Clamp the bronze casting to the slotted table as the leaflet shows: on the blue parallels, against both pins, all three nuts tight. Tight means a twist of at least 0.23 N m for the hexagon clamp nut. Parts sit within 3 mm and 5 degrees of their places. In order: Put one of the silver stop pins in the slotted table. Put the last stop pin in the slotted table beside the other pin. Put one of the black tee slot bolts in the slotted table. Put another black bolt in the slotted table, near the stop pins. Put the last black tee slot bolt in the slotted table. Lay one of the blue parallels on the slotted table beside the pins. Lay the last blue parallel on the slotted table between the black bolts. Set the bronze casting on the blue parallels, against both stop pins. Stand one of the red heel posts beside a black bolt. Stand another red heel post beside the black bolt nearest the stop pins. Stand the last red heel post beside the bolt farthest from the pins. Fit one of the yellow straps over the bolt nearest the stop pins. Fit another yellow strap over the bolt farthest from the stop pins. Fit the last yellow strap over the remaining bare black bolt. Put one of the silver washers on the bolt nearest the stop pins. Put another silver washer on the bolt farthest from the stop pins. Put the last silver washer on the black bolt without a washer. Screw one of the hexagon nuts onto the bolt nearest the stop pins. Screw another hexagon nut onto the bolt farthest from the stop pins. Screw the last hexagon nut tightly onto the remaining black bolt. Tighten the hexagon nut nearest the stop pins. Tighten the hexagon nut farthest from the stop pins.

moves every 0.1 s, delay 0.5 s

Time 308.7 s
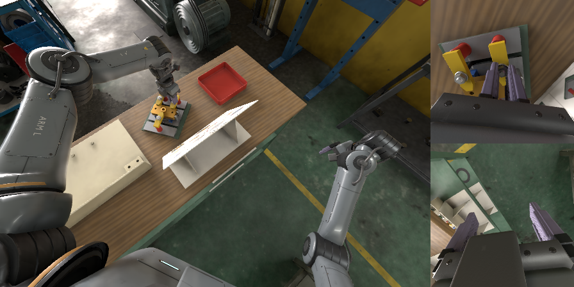C569 R618666289500600500535500406094e578638215 L447673372500600500573500432016e418570312

L499500499500512500500
hold
L500500500
hold
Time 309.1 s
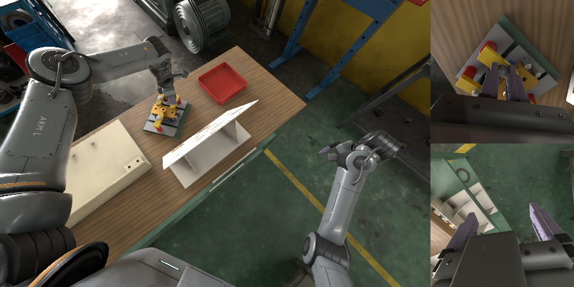C569 R618666289500600500535500406094e577639215 L447673372500600500522500402017e418569312

hold
L500500500500501500510
L500500500500500500508
hold
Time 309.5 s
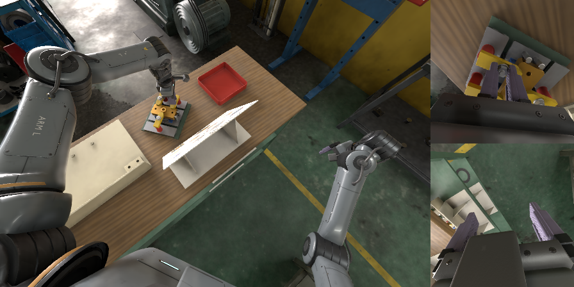C569 R618666289500600500535500406094e578638215 L447673372500600500501500400018e417569312

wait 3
L499496500
L499489500
L497486501500493500500
L495490501499480500500
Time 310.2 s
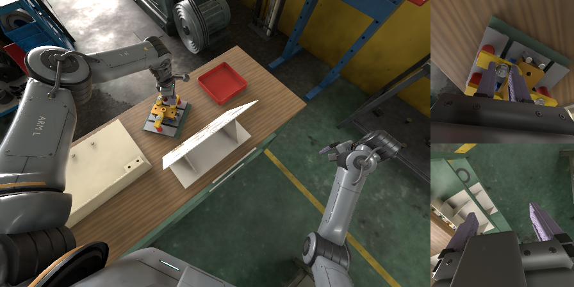C569 R618666289500600500535500406094e578638215 L447673372500600500501500400025e417569312

L495494501499466500500
L495497501500455500500
L494498502500450500500
L493499502500449500500
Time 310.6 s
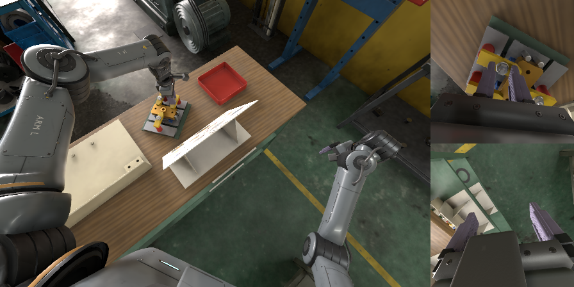C569 R618666289500600500535500406094e577638215 L447671372500600500501500400026e417568312

L494500502500449500500
L494500502500449500500
L494501501500449500500
L494500501500448500500e498505500
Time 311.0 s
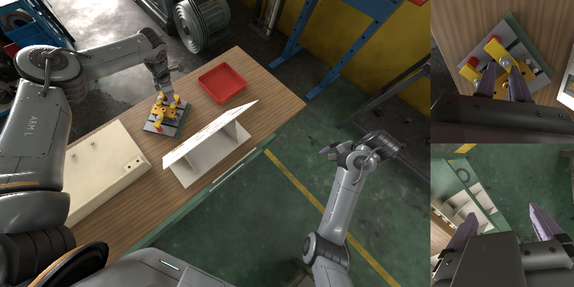C569 R618666289500600500535500406094e577638215 L445668372500600500547500412026e414569311

L495500501500449500500e499502501
L495500502500449500500e500500501
L494501501499449500500e500502499
L495500502500448500500e499501499
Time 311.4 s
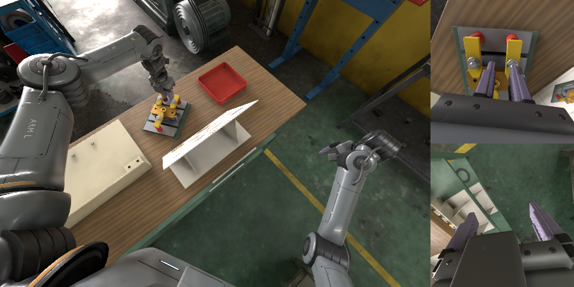C569 R618666289500600500535500406094e577638215 L442668373500600500596500471026e412573311

L496500502500448500500e499501499
L495499502500449500500e499499499
L494500501500449500500e499501501
L494500501500448500500e499500501
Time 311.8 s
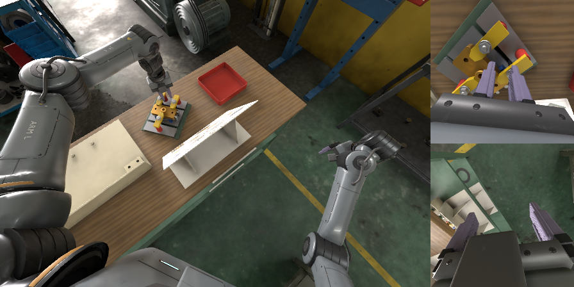C569 R618666289500600500535500406094e577638215 L439668374500600500588500548026e412574310

L494501501500448500500e499502501
L495500502500449500500e499501499
L494500502500449500500
L494499502500448500500e500500501
